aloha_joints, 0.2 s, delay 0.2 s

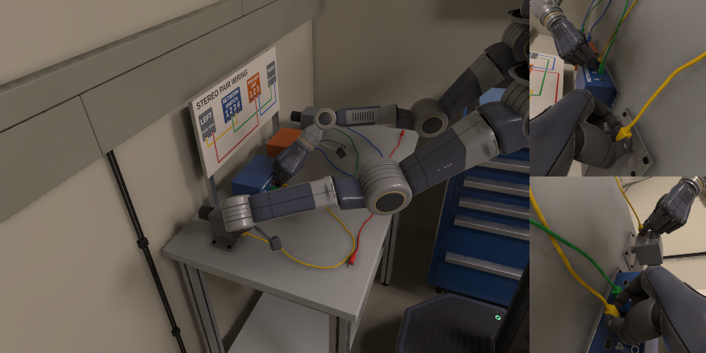R joints -19 49 -6 40 35 -48 -89, 662 90 44, 55 0 -83, 4 100 2, 1, tips 17 36 124, 16 59 126, 7 45 63, -10 43 56, -22 42 51. L joints 25 63 12 18 38 -82 -142, 663 342 56, 54 -5 -84, 7 100 -2, 2, tips 18 -36 123, 16 -59 126, 7 -46 63, -10 -43 56, -22 -42 51. Torso joints 651. Base. Camera 207 966 736, 42 -72 -56, -89 -45 -9
[0.441, 1.097, 0.207, 0.310, 0.669, -1.431, -2.477, 0.02, 0.018, -0.036, 0.123, 0.016, -0.059, 0.126, 0.007, -0.046, 0.063, -0.010, -0.043, 0.056, -0.022, -0.042, 0.051, -0.331, 0.855, -0.107, 0.693, 0.612, -0.832, -1.545, 0.01, 0.017, 0.036, 0.124, 0.016, 0.059, 0.126, 0.007, 0.045, 0.063, -0.010, 0.043, 0.056, -0.022, 0.042, 0.051, 0.651, 0.000, 0.000, 0.000]

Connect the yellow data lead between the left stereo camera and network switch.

[0.435, 1.046, 0.210, 0.411, 0.673, -1.458, -2.455, 0.00, 0.018, -0.037, 0.123, 0.016, -0.057, 0.125, 0.007, -0.046, 0.063, -0.010, -0.043, 0.056, -0.021, -0.041, 0.051, -0.326, 0.823, -0.109, 0.752, 0.590, -0.838, -1.521, 0.00, 0.017, 0.036, 0.124, 0.016, 0.058, 0.125, 0.007, 0.044, 0.063, -0.010, 0.044, 0.056, -0.021, 0.041, 0.052, 0.651, 0.001, 0.000, -0.001]
